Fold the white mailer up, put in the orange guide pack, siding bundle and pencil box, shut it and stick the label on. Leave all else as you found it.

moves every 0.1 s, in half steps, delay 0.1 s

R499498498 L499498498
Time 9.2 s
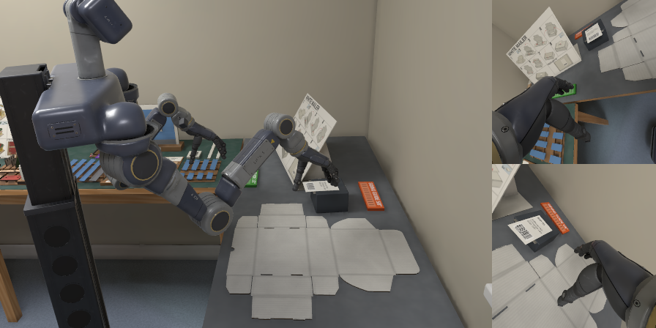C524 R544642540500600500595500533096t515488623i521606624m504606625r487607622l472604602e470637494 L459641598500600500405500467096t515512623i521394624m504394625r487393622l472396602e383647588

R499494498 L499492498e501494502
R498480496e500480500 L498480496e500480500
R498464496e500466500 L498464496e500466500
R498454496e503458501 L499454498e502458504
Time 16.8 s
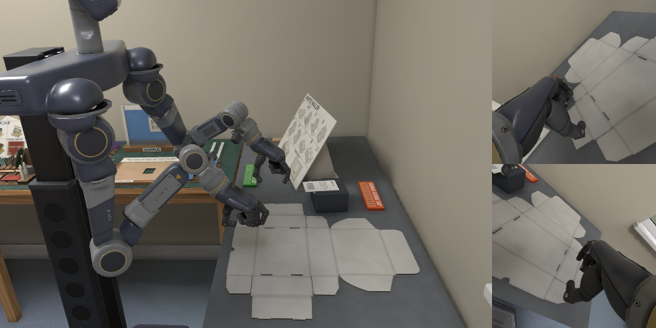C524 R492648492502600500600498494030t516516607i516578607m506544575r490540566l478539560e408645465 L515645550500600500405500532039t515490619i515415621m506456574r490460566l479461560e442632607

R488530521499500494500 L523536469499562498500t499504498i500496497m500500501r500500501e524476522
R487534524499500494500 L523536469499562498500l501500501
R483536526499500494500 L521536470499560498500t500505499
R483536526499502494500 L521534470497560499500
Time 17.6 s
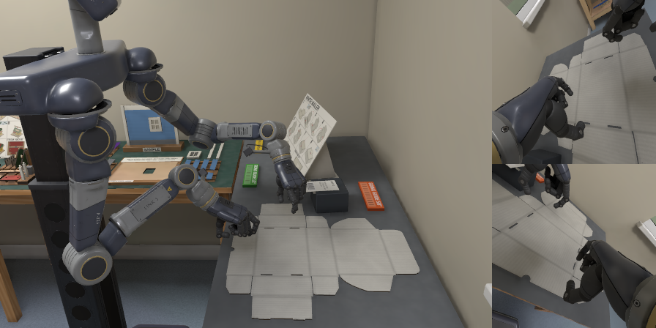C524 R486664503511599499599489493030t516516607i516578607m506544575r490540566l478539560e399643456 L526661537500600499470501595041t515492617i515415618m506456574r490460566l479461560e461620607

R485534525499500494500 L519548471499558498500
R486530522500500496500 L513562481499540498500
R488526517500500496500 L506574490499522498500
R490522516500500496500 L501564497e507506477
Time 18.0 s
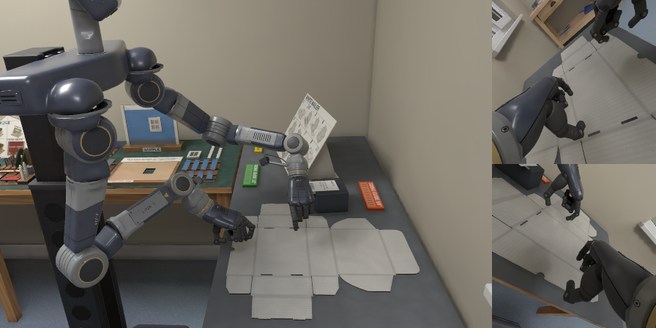C524 R484671508515599499599485493030t516516607i516578607m506544575r490540566l478539560e398643453 L530674531499600498506502600041t515492617i515415618m506456574r490460566l479461560e470618597

R491518513 L498544501
R494512510501500497500 L498530501
R494508507 L497522499
R497506504 L496522500t499500500
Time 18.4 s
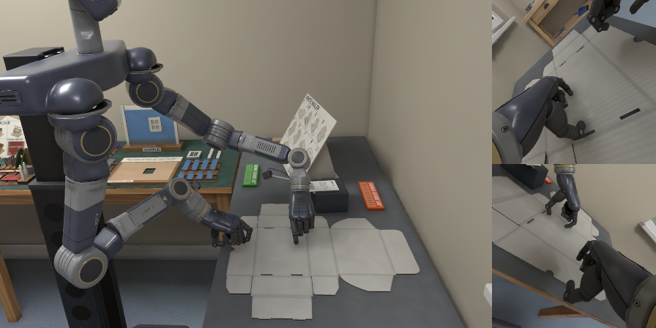C524 R482675511517598499598483493030t516516607i516578607m506544575r490540566l478539560e398642453 L530682531500600499507501600041t516492617i515415618m506456574r490460566l479461560e470619595

hold
Lt499500501
hold
hold
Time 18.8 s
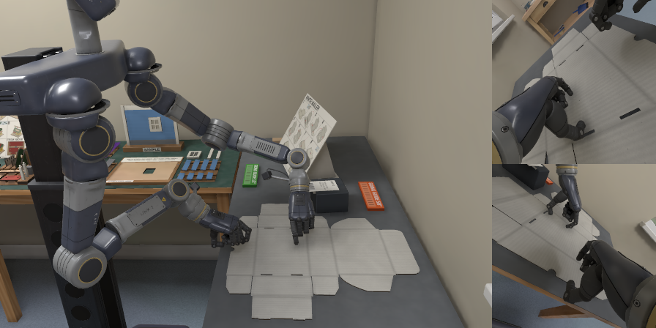C524 R482675511517598499598483492030t516516607i516578607m506544575r490540566l478539560e398643453 L530682531501600500507500600041t516492617i515415618m506456574r490460566l479461560e470619595

Li499499501
Lt498500502
R504500498
hold
Lt497500501
Li499498500
hold
R503510501 L496522500i499497500
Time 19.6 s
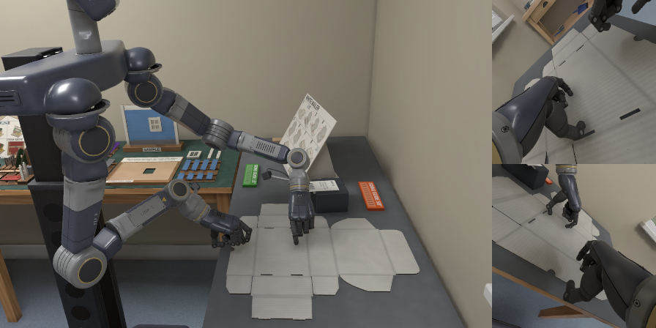C524 R482675511517598499598483492030t516516607i516578607m506544575r490540566l478539560e398643453 L530682531501600500507500600041t516492617i515415618m506456574r490460566l479461560e470619595

R507528501 L496526500
R509538500 L494528501
R509534500 L491532500t497500502
R506524499 L489534501i500498501
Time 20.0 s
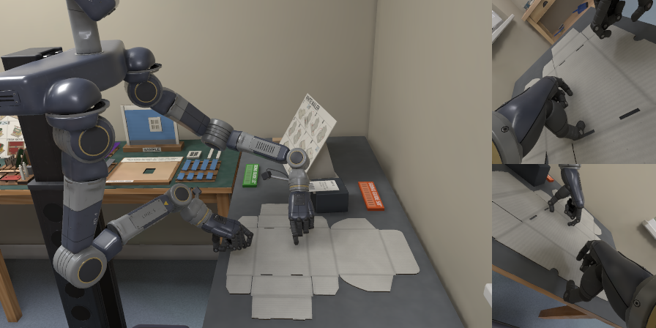C524 R483681511517598499598483493030t516516607i516578607m506544575r490540566l478539560e398643453 L530682531501600500507500600041t515492617i514415618m506456574r490460566l479461560e470619595

R504518500 L487538502
R502514499 L487540502t499500502i502497501
hold
hold
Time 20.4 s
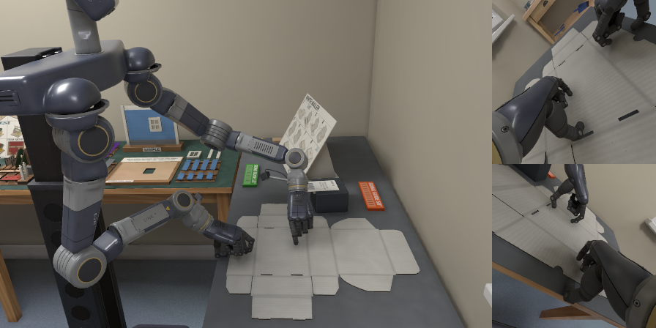C524 R484684511518598499598482492030t516516607i516578607m506544575r490540566l478539560e398643453 L529682531502600500506500600042t513492617i514414618m506456574r490460566l479461560e469620596

Lt501499502
Lt502499502i502499501
R508504498 Lt503499502
R514502498 Li501500501
R519502498 Lt503498502i501501501
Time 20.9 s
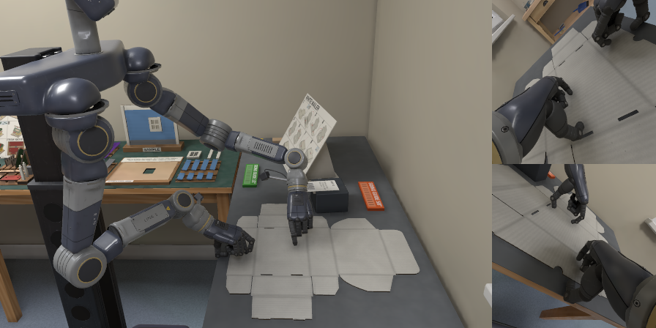C524 R485684511517598499598483493030t516516607i516578607m506544575r490540566l478539560e398643454 L529682531502600500507500600043t513492617i515413618m506456574r490460566l479461560e469620596

R519502498 Lt504498501
R514502498t501499500 Li501502501
R513502498 Lt505498501
R511500499 Li501503501
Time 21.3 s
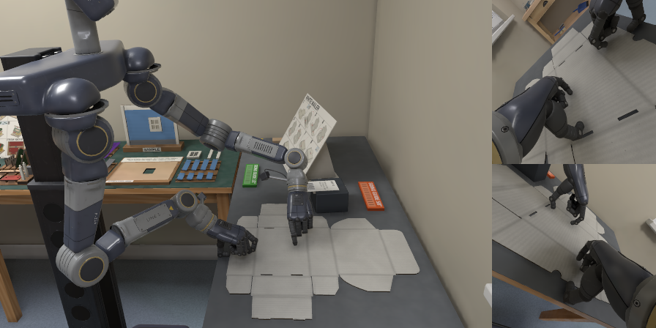C524 R486684511517599499598483493032t516514607i516578607m506544575r490540566l478539560e399643455 L529682531503600500507500600042t513492617i515412618m506456574r490460566l479461560e469620596

R510498498t501502499 Lt506498501
R511490499t500503499 Li501504501
R511482499500500500500
R513478500501500502500t500504498 Lt507498501i501505501
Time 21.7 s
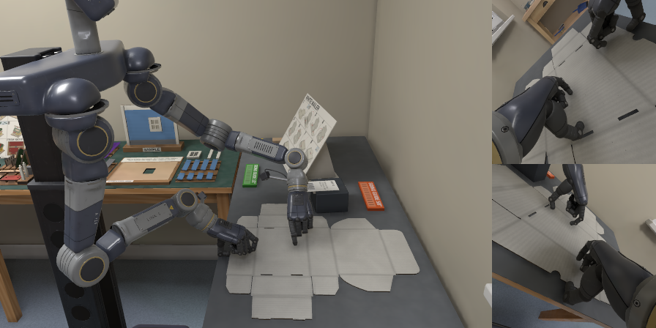C524 R486682511517599499598483493033t516513608i516578607m506544575r490540566l478539560e399643455 L529682531503600500507500600042t513492617i515412618m506456574r490460566l479461560e469620596

R515476499501502506500t500505498
R520474500501502506500
R520472500502500508500 Lt507498501i500506501
R520472500500500509500t500499500 Lt507498501i500506501
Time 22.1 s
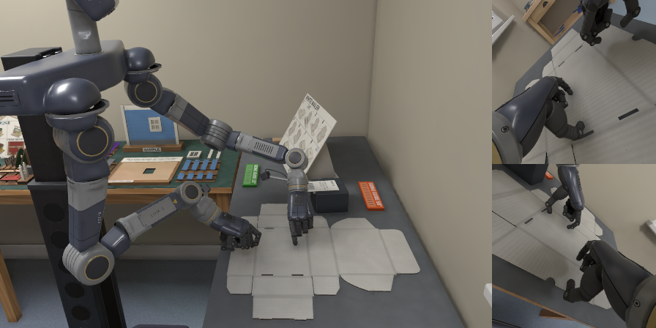C524 R489677511512599499599488492028t516518606i516578607m506544575r490540566l478539560e402644458 L529682531502600499507500600042t514492617i516413618m506456574r490460566l479461560e469620596

R525472497500500509500 Lt507498501
R531472496t500498501 Li500507500
R536474496501502502500 Lt508498501
R542478495500506500500
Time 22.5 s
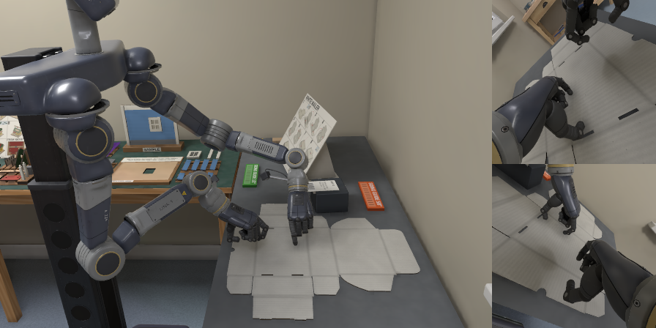C524 R495670510508600499599492492030t516516607i516578607m506544575r490540566l478539560e408645463 L529682531502600500508500600042t514492617i515414618m506456574r490460566l479461560e469619596

R548484495500508500500 Lt508498501
R552494493500510500500
R554504492500510500500 Lt508497501
R552512493500510500500
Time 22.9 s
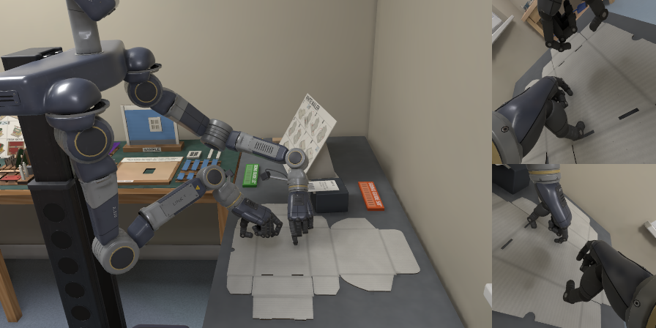C524 R506669509508600499598492485030t516516607i516578607m506544575r490540566l478539560e416645469 L529682531502600500508500600042t514492617i515415618m506456574r490460566l479461560e470619596

R548522493500510500500 Lt509497501
R541528494500508500500
R534532497500504500500
R528530498500502500500 L488540503496500506500t509496500
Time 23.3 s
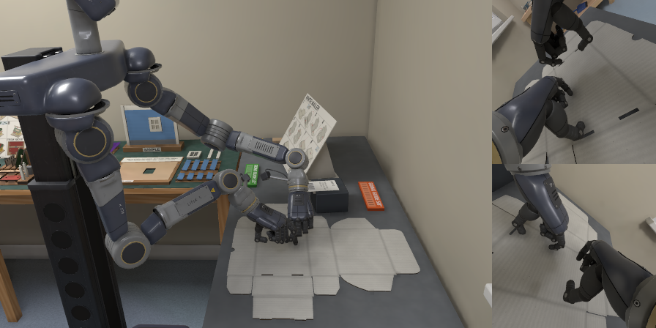C524 R515674508508600498598492479030t516516607i516578607m506544575r490540566l478539560e421644472 L529682531502600500508500600042t514492617i515415618m506456574r490460566l479461560e470619596

R521528497
R513520498 L487540502
R504510498
Li500505501
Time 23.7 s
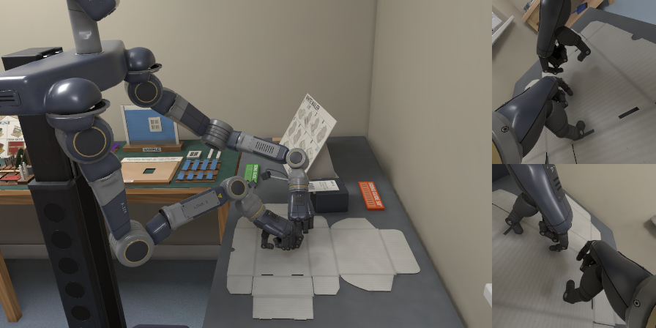C524 R518678508508600498597492479030t516516607i516578607m506544575r490540566l478539560e422644473 L530682531502600499508500600041t515492617i515415618m506456574r490460566l479461560e470619595

R502502499 Lt508496500
hold
hold
Lt507495501
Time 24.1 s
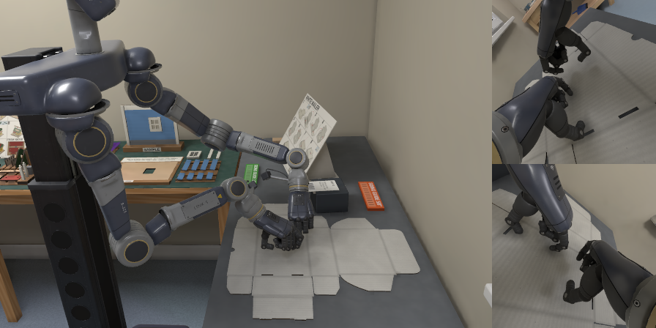C524 R518678508508600498597492479030t516516607i516578607m506544575r490540566l478539560e422644473 L530682532502600499508501600041t515491616i515414618m506456574r490460566l479461560e470619596

hold
hold
Lt506494501
R502504499 Li500505501
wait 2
R472496502501494497500
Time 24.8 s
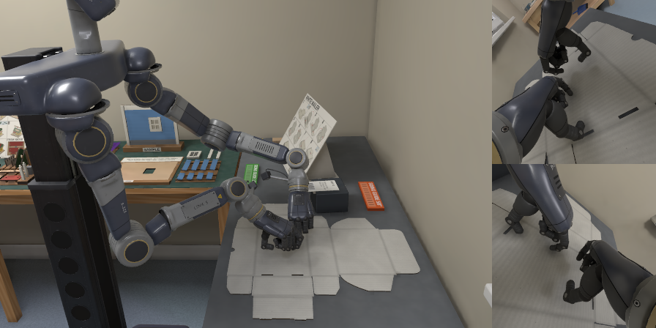C524 R518679508508600498597492479030t516516607i516578607m506544575r490540566l478539560e422644473 L529682531502600499508501600041t515492616i515415618m506456574r490460566l479461560e470619596

R438492505500488496500 Lt506493500
R409490510498484492500
R391490512498480490500
R383500511498486492500
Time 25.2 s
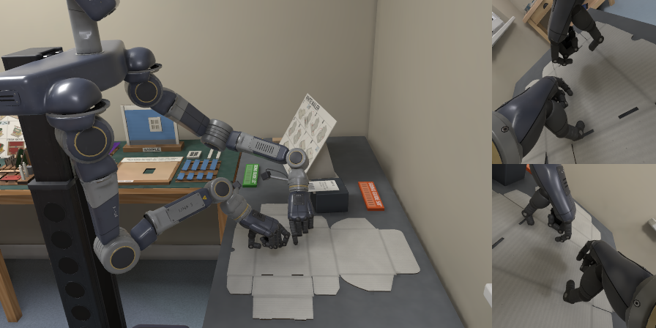C524 R502677510513599498598487488030t516516607i516578607m506544575r490540566l478539560e407645463 L530682532502600499508501600041t515491616i515415618m506456574r490460566l479461560e469619596

R393514509499494494500 Lt506492500
R436532506 Lt505493501i501505501
R481542502502500499500
R502536499 Lt503495501
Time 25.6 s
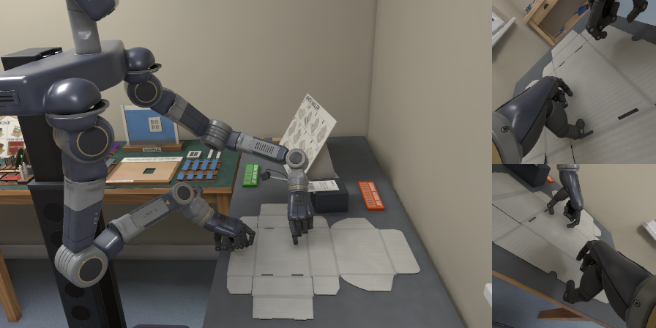C524 R484680511518598499598482493030t516516607i516578607m506544575r490540566l478539560e397643454 L529682531502600498508502600037t516489615i514416618m506456574r490460566l479461560e469620595

R506524499 Li502503502
R513512498 Li502502502
R516504497 Lt502495502
R518504496 Li502501502
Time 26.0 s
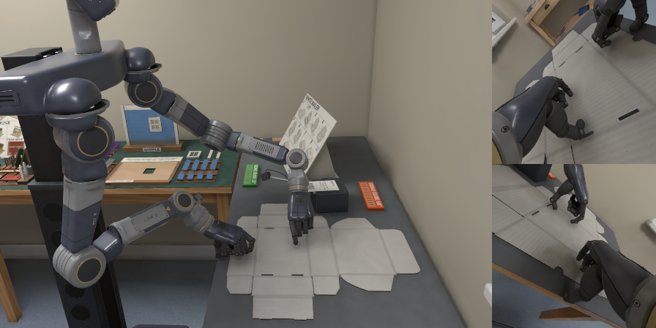C524 R485684511518598499598482493030t516516607i516578607m506544575r490540566l478539560e398643454 L529682531502600497507503600038t516489615i514416618m506456574r490460566l479461560e469620595

R516504497
R514504498 Lt501495502
Rt500501499 Li502500501
Rt500502499
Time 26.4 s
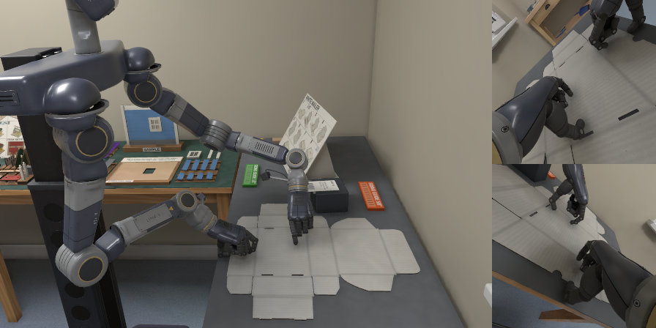C524 R487684511517599499598483493032t516514607i516578607m506544575r490540566l478539560e398643455 L529682531502600497507503600037t516489615i514416618m506456574r490460566l479461560e469620595

Rt500503499 Lt501495501i503500501
hold
Rt500504499 Lt500496502i503500502
hold
Rt500504498 Li503500502
Rt500504498 Lt499496501
Rt500505498 L489542501
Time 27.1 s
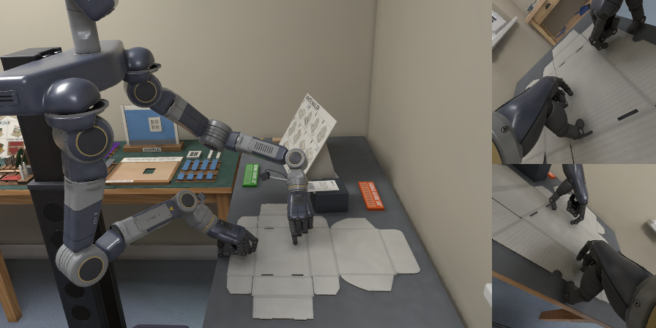C524 R486684511517599499598483493031t516515607i516578607m506544575r490540566l478539560e398643455 L529682531502600497506503600038t515489615i515415618m506456574r490460566l479461560e469620596

L492546502t500496501
R514504498 L492546502
Li501500502
R514500498499500498500t501504498
R514496498498500496500
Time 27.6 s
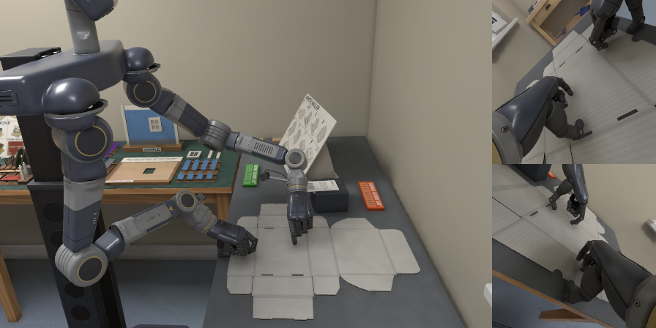C524 R486684511517599499598483493030t516516607i516578607m506544575r490540566l478539560e398643455 L529682531502600496507503600038t515489614i516415618m506456574r490460566l479461560e469620595

R514492498500502496500 Li501499502
R515488499502502495500
R515484499
R516482501
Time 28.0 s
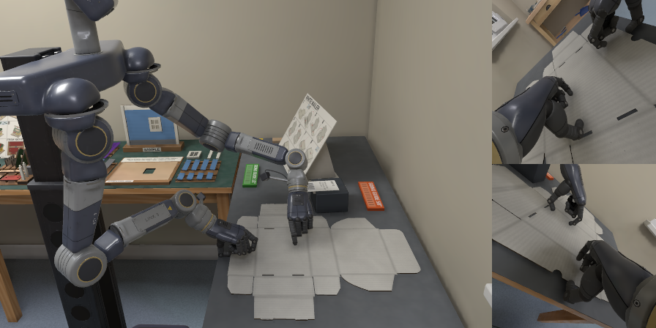C524 R486683510519598499598481493030t516516607i516578607m506544575r490540566l478539560e398643455 L529682531502600496507504600038t515489614i515415618m506456574r490460566l479461560e469620595

R516482501501500502500
R519482502500500504500
hold
hold
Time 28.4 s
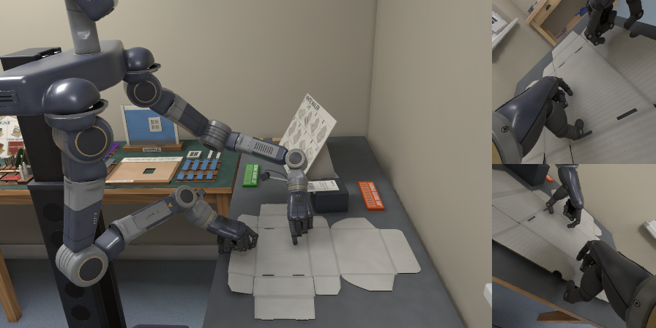C524 R487679511517598498598483493030t516516607i516578607m506544575r490540566l478539560e399643456 L529682531502600496507504600038t515489614i515415618m506456574r490460566l479461560e469620595

Lt501496502
hold
R515494499t500504497
R521490497502500504500
R527486496502498508500
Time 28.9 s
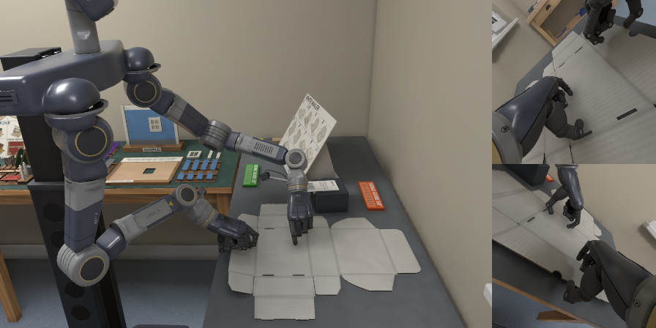C524 R488678510517599499598483493028t516518606i516578607m506544575r490540566l478539560e400643456 L529682531502600496507504600038t515488614i515414618m506456574r490460566l479461560e469620595

R527480496502498513500t500500499 Lt501497502
R525476497502500513500t500497501
R528474498500500509500t500496501
R531476496t500497501
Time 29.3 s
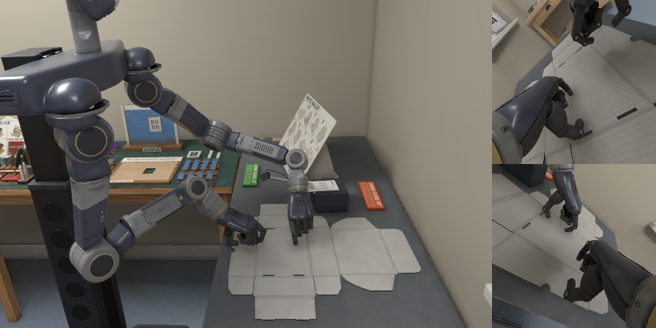C524 R493673510509600499599491494028t516518606i516578607m506544575r490540566l478539560e405645461 L529682531501600496507504600038t515488614i515414618m506456574r490460566l479461560e469620595

R535478494501504502500
R542482495501506502500
R548486495500508500500
R550494494500510500500
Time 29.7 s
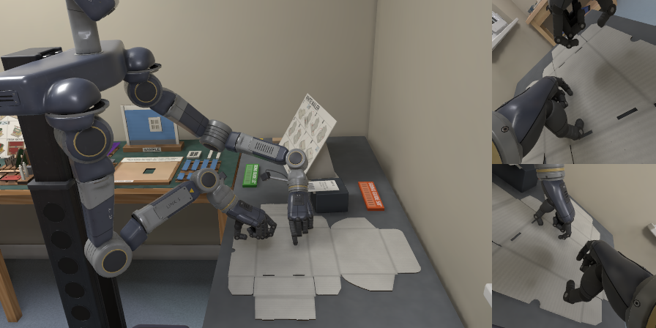C524 R501669509508600499599492490030t516516607i516578607m506544575r490540566l478539560e412645466 L529682531501600496507504600038t515488614i515414618m506456574r490460566l479461560e469620595

R550504494500510500500
R550512494500510500500
R546520494500510500500e522496523 Li501500503
R541526494500508500500
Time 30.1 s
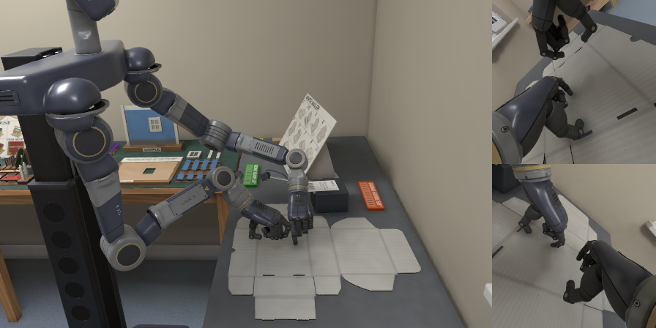C524 R512671508508600499598492482030t516516607i516578607m506544575r490540566l478539560e419644472 L529682531501600496507504600038t515488614i515414618m506456574r490460566l479461560e469620595

R533530495500504500500
R527530496
R521528497
R514524498 Li501499502
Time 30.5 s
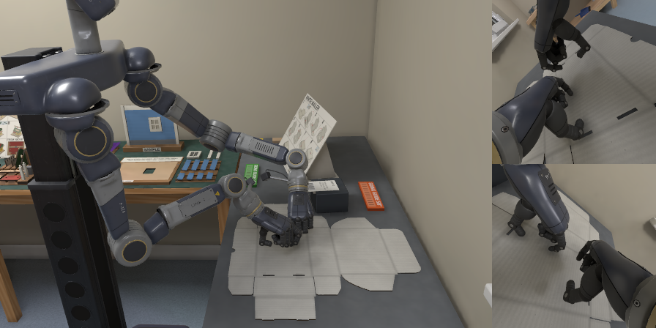C524 R517677508508600498598492481030t516516607i516578607m506544575r490540566l478539560e422644473 L529682531501600496507504600038t515489614i515415619m506456574r490460566l479461560e469620595

R508516498
hold
hold
hold
R505498497501498502500t499494508i499508512 L491530500t501500506i501496506
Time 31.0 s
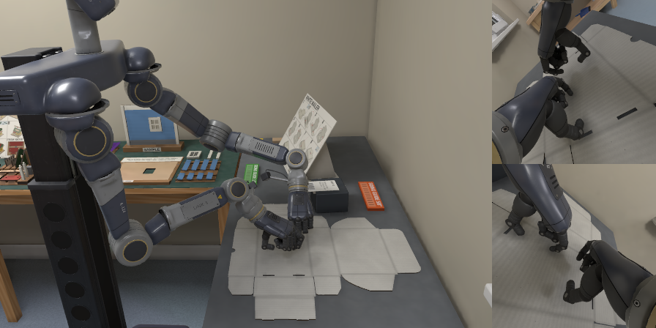C524 R518678508508600498598492481030t516516607i516578607m506544575r490540566l478539560e422644473 L529682531501600496507504600038t515488614i515414618m506456574r490460566l479461560e469620595

R508494498502494504500t499489515i499515518 L492514502i501495507
R510488498502490504500t499479515i500519514 L496498500i502494506
R510484498500488504500t500479508i501514504 L497484499t500502502
R507484497500488504500t501485501i501510498 L499466503504500500500t499505501i501494500
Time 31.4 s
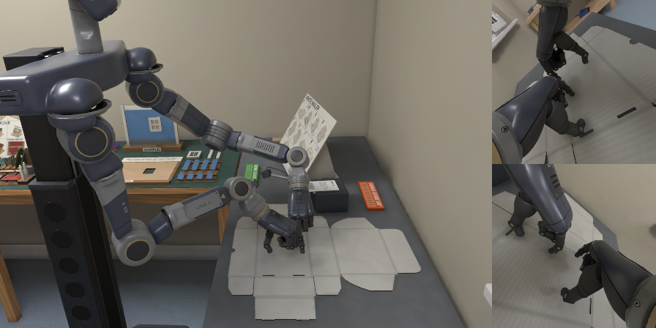C524 R520676507505600499599495487063t515495624i515601625m506544575r490540566l478539560e424643474 L529680531499600497508503600040t516488621i516410626m506456574r490460566l479461560e469620596

R504484498502488504500t500493499 L502452510t499506501i499500498e509480518
R500488500502492504500 L504460514502498499500t499505501i498502497
R500492500499494503500 L505472515500496500500t499503501
L502486510t499501501
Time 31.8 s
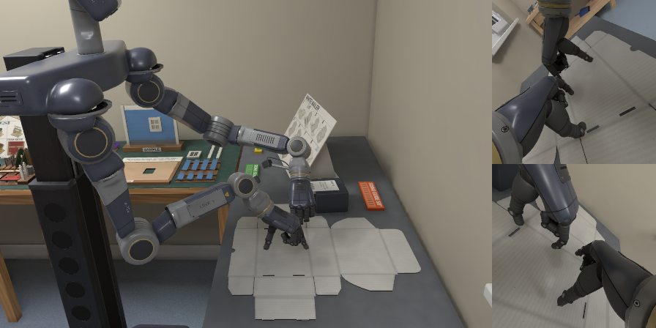C524 R521674507502600500600498494070t515488623i515601625m506544575r490540566l478539560e425643475 L531671534500600498506502600046t514494622i515411623m506456574r490460566l479461560e470617600

R499500498
L499500498
hold
hold
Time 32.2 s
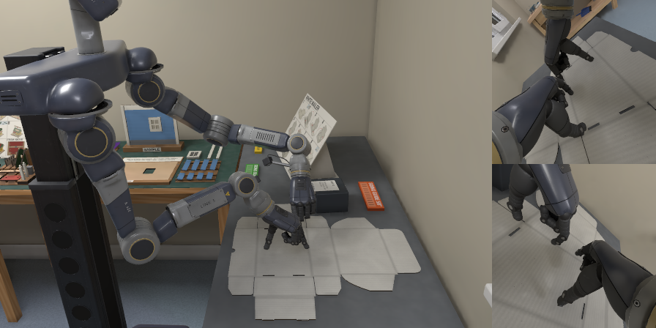C524 R521674507502600499600498494070t515488623i515601625m506544575r490540566l478539560e425643475 L531671535500600498506502600046t514495623i515411623m506456574r490460566l479461560e470617600

hold
hold
R496500500
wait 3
B496498500
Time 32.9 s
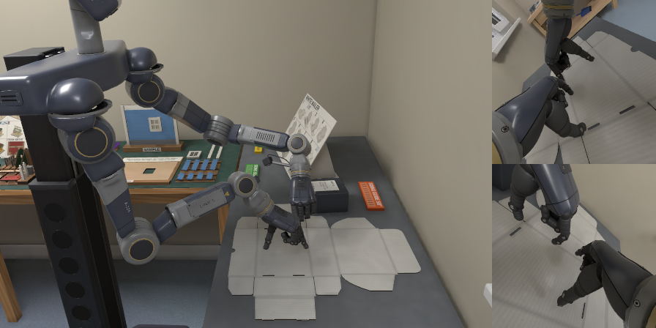C524 R521674507502600499600498494070t515488623i515601625m506544575r490540566l478539560e425643475 L531671535500600498506502600046t514495623i515411623m506456574r490460566l479461560e470617600

B485494500
B474489500
R489494496502500499500 B470487500
B477490500
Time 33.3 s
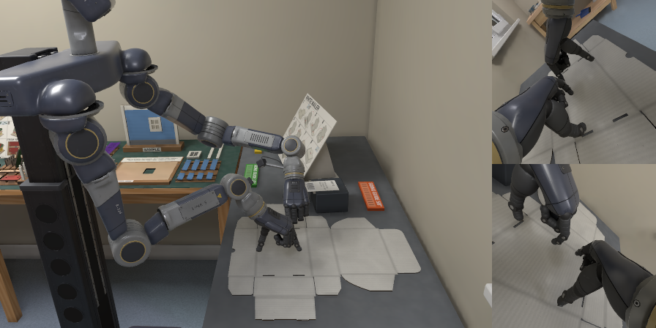C524 R511673504502600500600498494070t515488623i515601625m506544575r490540566l478539560e415643471 L521671531500600498506502600046t514495623i515411623m506456574r490460566l479461560e460617597

L499502498
L511508504501500502500
hold
L505504502
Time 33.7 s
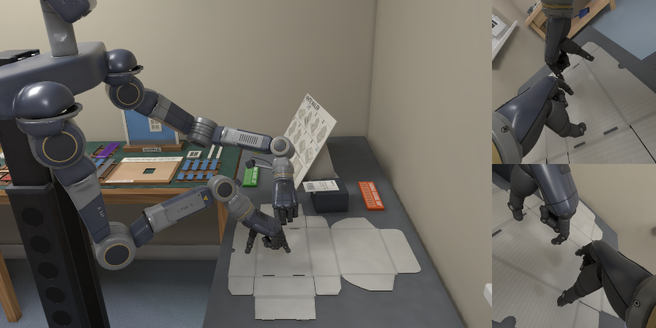C524 R509674503501600500600499494070t515488623i515601625m506544575r490540566l478539560e413643471 L519672531499600498506502600046t514495623i515411623m506456574r490460566l479461560e458616596

hold
hold
hold
hold
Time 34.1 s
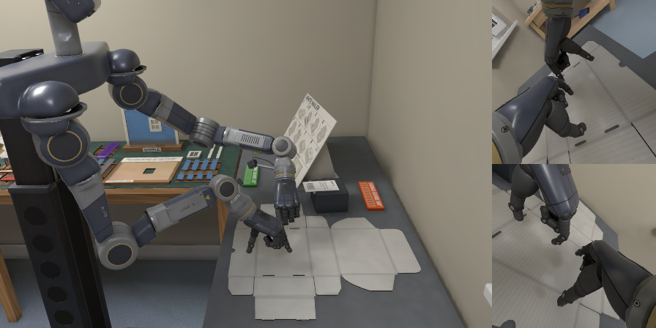C524 R508673503502600500600498494070t515488623i515601625m506544575r490540566l478539560e413643470 L518671530500600498506502600046t514495623i515411623m506456574r490460566l479461560e458617596

R503502501
hold
R503498501 L498498501t501498497i500503496
R520502504 L501498506t502494498i501506500
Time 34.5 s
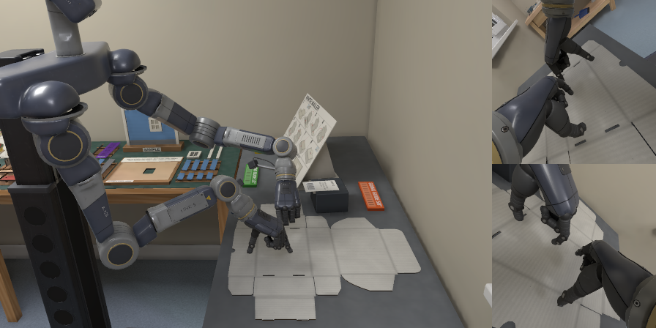C524 R509674503502600500600498494070t515488623i515601625m506544575r490540566l478539560e414643471 L519671531500600498506502600044t514494622i515412622m506456574r490460566l479461560e458616596

R537510507 L508498512t501501500i500500499
R540524510 L514498515t500500497i500500498
R533532509 L516498519t501490498i501510498m500500499r500500499l500500499
R515530504 L515498517t500500498i500499499l500501500
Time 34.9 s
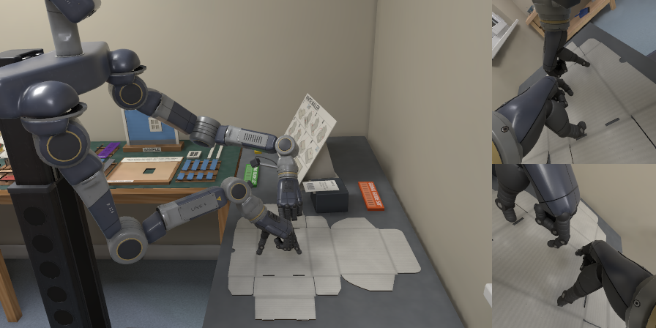C524 R517679506501600500600499494070t515488623i515601625m506544575r490540566l478539560e420641474 L522671534500600498506502600038t515490619i515417620m506456574r490460566l479461559e459615596

R502524499 L511498515i500497499m500500501r499500500
R496522497 L508498512t499505498m500500501r500500501l500500501
R496520497 L505498506
R494520496i500506498 L504500503t500500499
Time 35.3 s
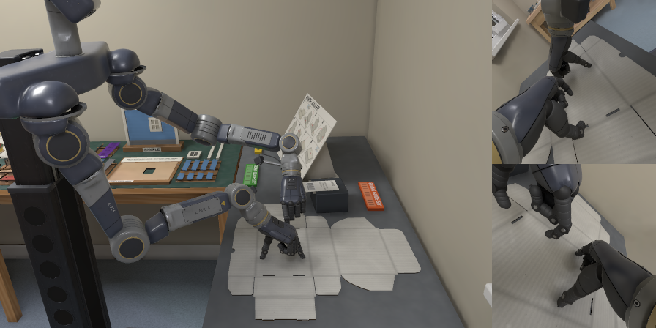C524 R518681506502600500600498494072t515486622i515601625m506544575r490540566l478539560e420641474 L524671537500600498506502600041t515492617i515414619m506457575r490460566l479461560e460614595

R494520496t501502501
Rt501503501i500507498
hold
R488518493t502504502i501504499 L496498497
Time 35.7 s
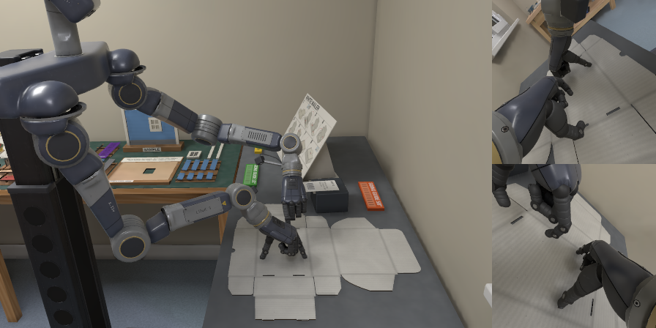C524 R519682506501600501600499494075t514485622i515606623m506544575r490540566l478539560e421641474 L525671537500600498506502600041t515492617i515414619m506457575r490460566l479461560e461614595

R476518483t502505502 L495500494
R465518472 L492500488
R459520469i500498501 L489500481
R456522468t496501500 L485500478
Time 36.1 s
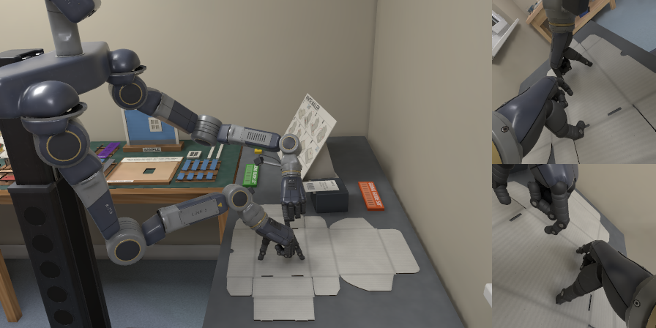C524 R514681503501600501600499494071t520490624i516607623m506544575r490540566l478539560e416642472 L523671535500600498506502600041t515492617i515414619m506457575r490460566l479461560e460615595

R455522466t494500500i499498501 L484502475
R455520466t493500500 L483502473
R458520467t493501500 L482502471
R464520471t492501500 L483502473
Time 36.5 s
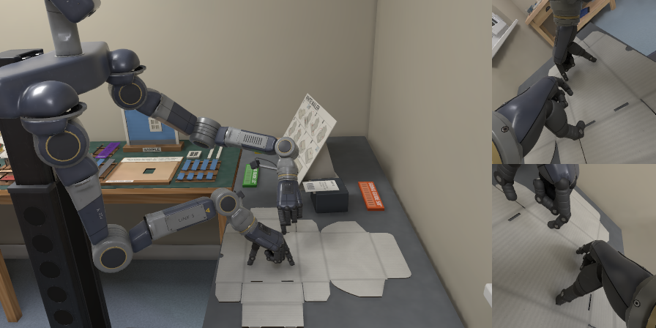C524 R507681497501600501600499494072t518488623i515606623m506544575r490540566l478539560e409644467 L520672530500600498506502600041t515492617i515414619m506457575r490460566l479461560e459617594

R474520477 L484502476
R482512486t492501500 L486502480e500500500
R489494490 L490500483
R488474493 L493500486
